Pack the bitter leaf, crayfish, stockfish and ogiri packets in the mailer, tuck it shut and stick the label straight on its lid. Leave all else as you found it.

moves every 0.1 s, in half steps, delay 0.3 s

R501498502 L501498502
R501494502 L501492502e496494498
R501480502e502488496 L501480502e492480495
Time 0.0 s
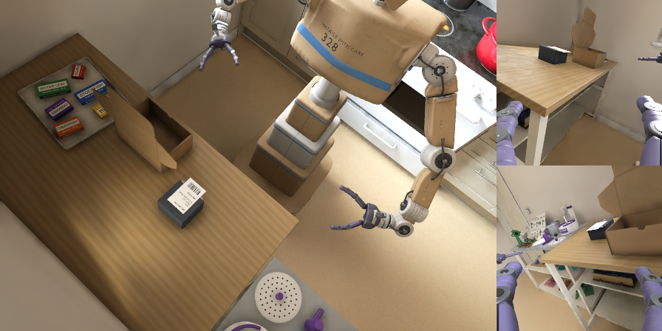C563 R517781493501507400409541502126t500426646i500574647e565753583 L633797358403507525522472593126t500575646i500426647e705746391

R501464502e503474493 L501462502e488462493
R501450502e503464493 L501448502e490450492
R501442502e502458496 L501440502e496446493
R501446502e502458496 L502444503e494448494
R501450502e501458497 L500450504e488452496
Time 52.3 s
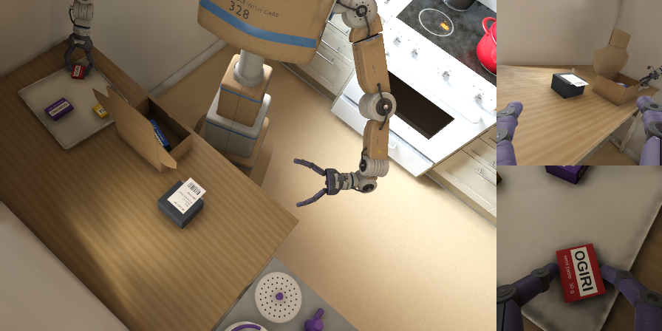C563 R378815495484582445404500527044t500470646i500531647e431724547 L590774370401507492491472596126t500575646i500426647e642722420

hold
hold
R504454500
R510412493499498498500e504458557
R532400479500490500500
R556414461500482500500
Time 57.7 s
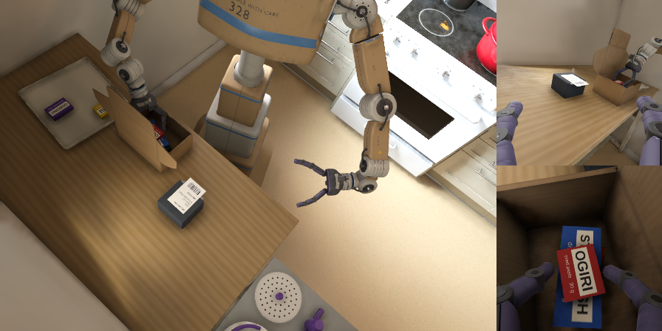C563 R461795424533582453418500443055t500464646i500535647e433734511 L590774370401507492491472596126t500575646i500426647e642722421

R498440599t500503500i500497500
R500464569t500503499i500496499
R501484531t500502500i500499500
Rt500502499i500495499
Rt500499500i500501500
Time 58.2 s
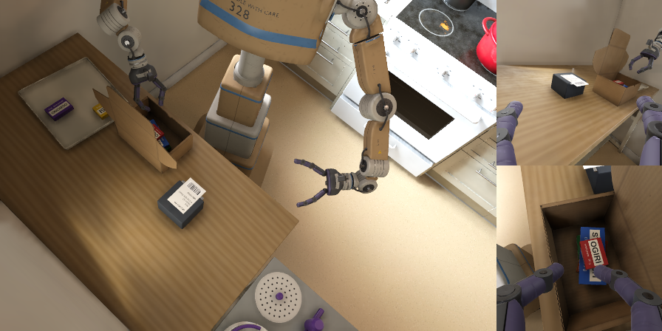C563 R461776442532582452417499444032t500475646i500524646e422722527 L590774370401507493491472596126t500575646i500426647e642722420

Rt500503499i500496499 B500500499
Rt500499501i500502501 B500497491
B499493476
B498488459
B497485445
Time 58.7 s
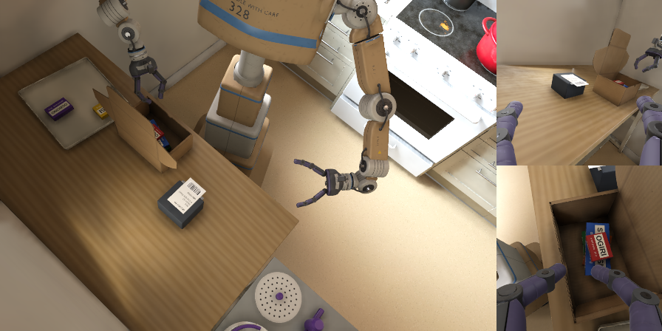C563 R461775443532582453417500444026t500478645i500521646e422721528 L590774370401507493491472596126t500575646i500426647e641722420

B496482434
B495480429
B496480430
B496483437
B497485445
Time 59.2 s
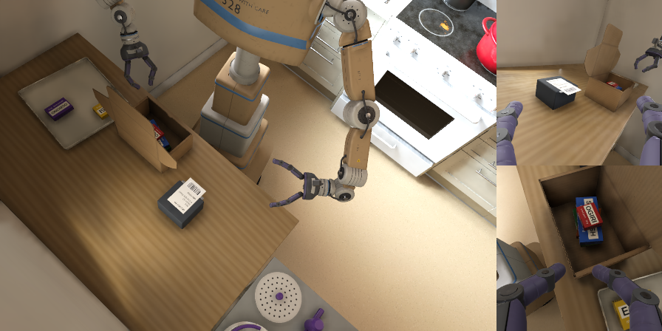C563 R446775463523582448409500459030t500476646i500523647e423721557 L560774369401507510508472596126t500575646i500426647e617722408

B498490462
B499494480
B504498494
B513500500
B524501501
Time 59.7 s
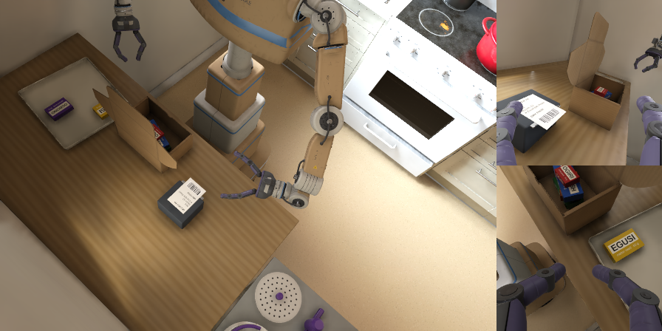C563 R435775488514582444403500477030t500476646i500523647e428721580 L529774374404507529526472593126t500575646i500426647e596722401

B530500500
B531500500
B526500500
B517500500
hold
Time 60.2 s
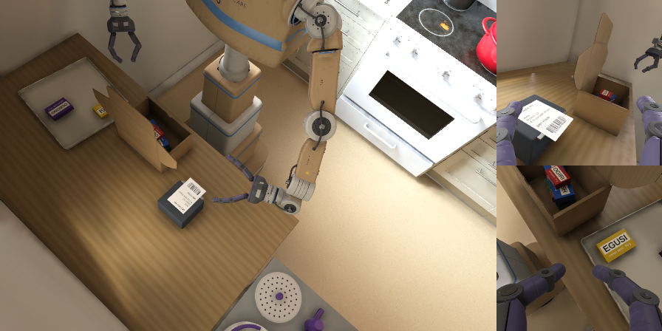C563 R429775480513582444403500477030t500476646i500523647e421722571 L522774366405507529526472592126t500575646i500426647e588722393

hold
hold
hold
hold
hold
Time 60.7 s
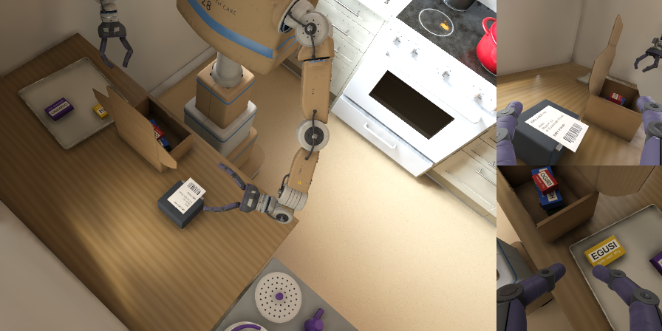C563 R425775477513582444403500477030t500476646i500523647e419721569 L519774362405507529526472592126t500575646i500426647e586722389

hold
hold
R479488490491490497500 L492486513489504490500t500495500i500506500
R455478474480482491500 L481476522478508481500t500488500i500512500
R442472466475478490500 L478470529472512475500t500488500i500512500
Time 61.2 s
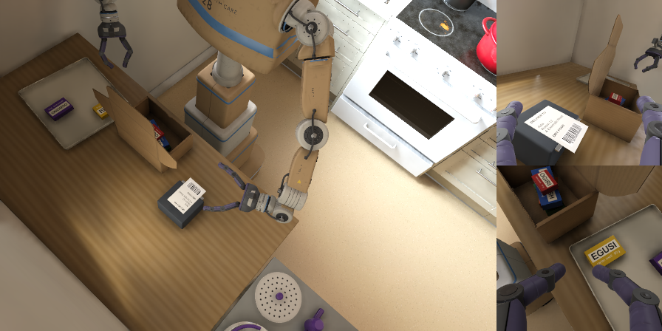C563 R425775476513582444403500477030t500476646i500523647e419721568 L519774361405507529526472592126t500575646i500426647e586722389

R441472464474476489500 L478468529470514472500t500490500i500511500
R441472464474476489500 L478468529470514472500t500493500i500511500
R444474462475478490500 L475470528471512474500t500495500i500511500
R449478450475478490500e463484421 L465472527471512474500t500495500i500511500
R456484436477480491500e460472405 L451478524474512474500t500494500i500511500
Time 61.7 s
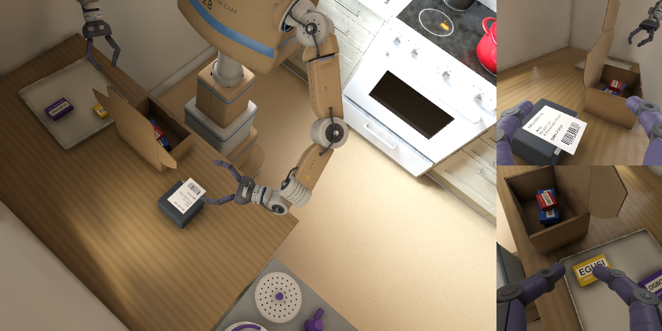C563 R414770468529570434408502461030t500476646i500523647e414720562 L514769367410530533530486594103t500560646i500441647e600715388

R472498420485488495500e468478399 L425494513481508481500t500493500i500511500
R491512416e486492404 L410510504489506490500t500492500i500511500
R502512441 L435510502t500492500i500512500
R503502479 L477500501t500492500i500512500
Lt500492500i500512500
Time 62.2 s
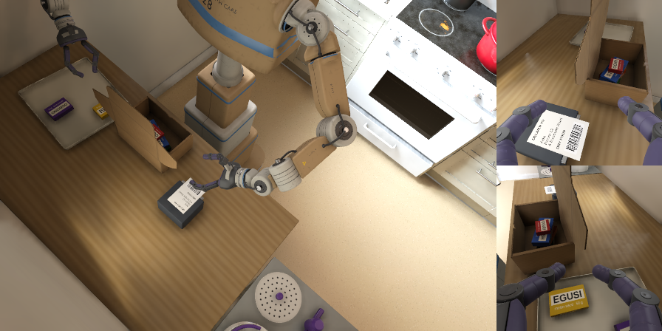C563 R403767452545554429416500446030t500476646i500523647e407716539 L500766371421553531537499593076t500550646i500458647e593713385

Lt500492500i500511500
Lt500489500i500506500
Lt500488500i500504500
Lt500488500
Lt500495498i500510497
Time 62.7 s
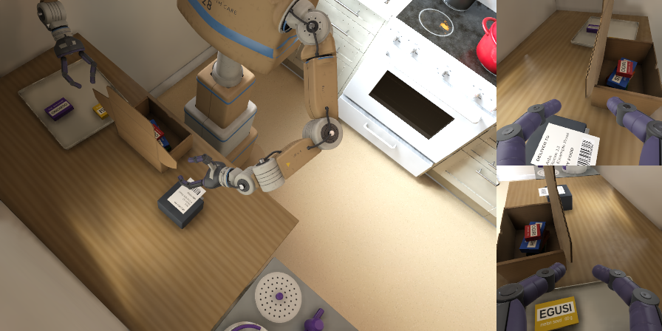C563 R404768447544555429415500447030t500476646i500523647e407716537 L495767371422554531538500593047t500538646i500474647e590713384

Lt500496500i500501500
Lt500498500
Li500496501
hold
R516500492 L489500512500498500500
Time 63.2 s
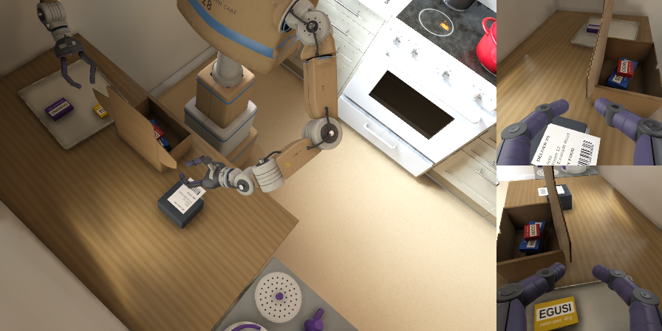C563 R403768447544555429415500447030t500476646i500523647e407716537 L494768371422554531538500593028t500525646i500480646e590713384

R539506472499498498500 L465508534
R552510462t500505500i500495500 L453510545t500495500i500505500
R547506465 L459508540
R536502474t500505500i500495500 L469502530t500495500i500505500e479506501
R534502478t500505500i500495500 L472502527t500495500i500505500
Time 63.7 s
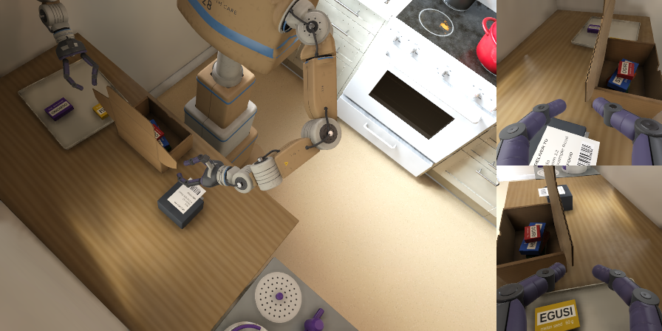C563 R408769443545554429416500446030t500476646i500523647e409719535 L490769375422554531537500593030t500524646i500477647e588716386

R527500483t500505500i500495500 L478500521t500495500i500505500
R515498493t500505500i500495500 L492500513t500495500i500505500
Rt500505500i500495500 Lt500495500i500505500
Rt500505500i500495500 L501496502t500495500i500505500
R505498504500506500500t500505500i500495500 L503496505500494500500t500495500i500505500
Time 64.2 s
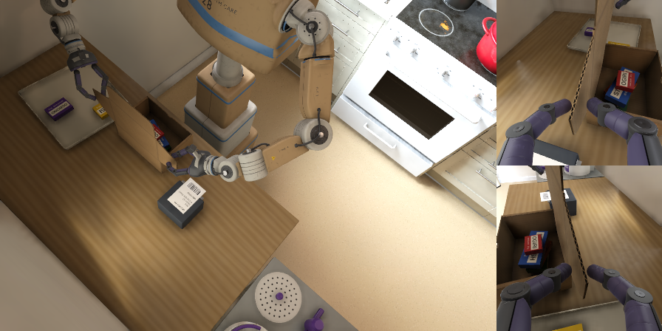C563 R416770437545554429416500446013t500485646i500515647e411722533 L482770382422554531537500593014t500515646i500485647e584718386

R510498508500516500500t500505500i500495500 L507498510500484500500t500495500i500505500
R513498513500524500500t500505500i500495500 L510498515500474500500t500495500i500506500
R516496514500528500500t500503498i500494497 L511496517500472500500t500497498i500506497
R515496512500530500500t500506496i500487493 L508498516500472500500t500493496i500513493
R514496510498528501500t500511494i500480489 L507498515498472501500t500489494i500520489
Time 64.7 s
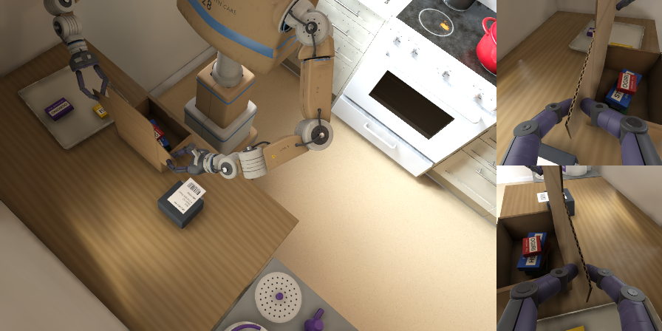C563 R417771437541554426412501452001t500492646i500510647e413726539 L482770382420555525530500595001t500508646i500490647e590721389

R515498509498530501500t500512494 L506498517498468501500t500488494
R521498510498536501500 L508496523500464500500i500520490
R526496511500540500500 L506496527501460502500
R529496512500542500500 L505496530499460503500
R532496508497542499500 L503498531499458503500i500520490
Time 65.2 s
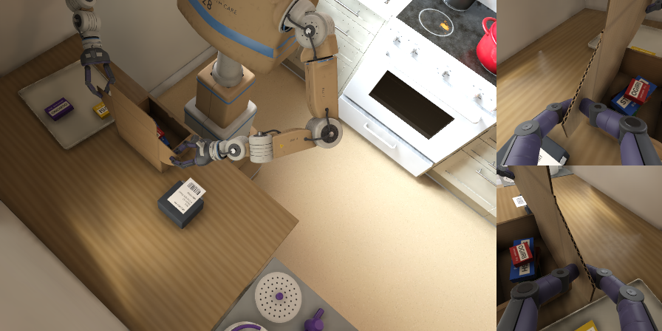C563 R419771439520554418403500477000t500493645i500508646e422733551 L484770386416555503504501600000t500507645i500492647e598726395

R530496507497542499500 L502496532500458500500e495546551
R531498504498536501500 L497498533500462500500e484548556
R536498500500530500500 L492498536500470500500e475550561
R541498497500524500500 L490498540498476501500e467552567
R543498496498522501500 L488496541498478501500
